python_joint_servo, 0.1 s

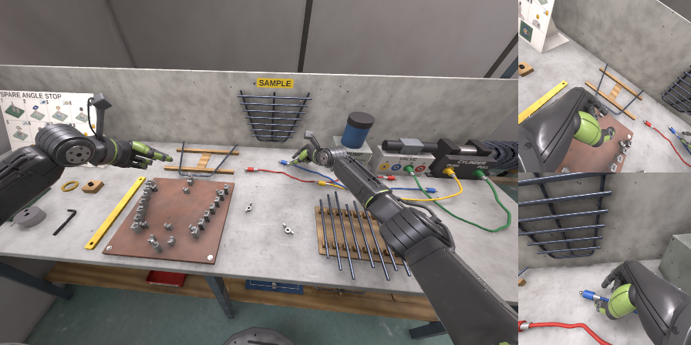R joints 63 13 -56 43 56 -34 52, 742 -73 40, 19 64 -75, 96 -29 0, 14, tips 15 26 124, 15 67 126, 7 43 74, -10 40 66, -21 39 59. L joints 32 74 -21 114 68 -62 102, 515 330 199, 38 -70 -61, -66 -67 35, 15, tips 15 -26 124, 15 -68 125, 6 -43 74, -10 -41 66, -22 -39 59. Torso joints 428. Base. Camera 106 10 552, 72 7 -69, 10 -99 0
right.servo_j([1.093, 0.234, -0.979, 0.755, 0.972, -0.587, 0.911])
right.gripper.move(0.014)
right.move_thumb(0.015, 0.026, 0.124)
right.move_index(0.015, 0.067, 0.126)
right.move_middle(0.007, 0.043, 0.074)
right.move_ring(-0.010, 0.040, 0.066)
right.move_little(-0.021, 0.039, 0.059)
left.servo_j([0.562, 1.298, -0.373, 1.989, 1.189, -1.083, 1.781])
left.gripper.move(0.015)
left.move_thumb(0.015, -0.026, 0.124)
left.move_index(0.015, -0.068, 0.125)
left.move_middle(0.006, -0.043, 0.074)
left.move_ring(-0.010, -0.041, 0.066)
left.move_little(-0.022, -0.039, 0.059)
torso.move(0.428)
base.move(0.000, 0.000, 0.000)

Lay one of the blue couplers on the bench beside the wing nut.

right.servo_j([1.096, 0.202, -0.975, 0.701, 0.982, -0.572, 0.896])
left.servo_j([0.561, 1.297, -0.373, 1.988, 1.189, -1.083, 1.780])
left.move_middle(0.006, -0.044, 0.074)
left.move_ring(-0.010, -0.040, 0.065)
left.move_little(-0.021, -0.040, 0.059)
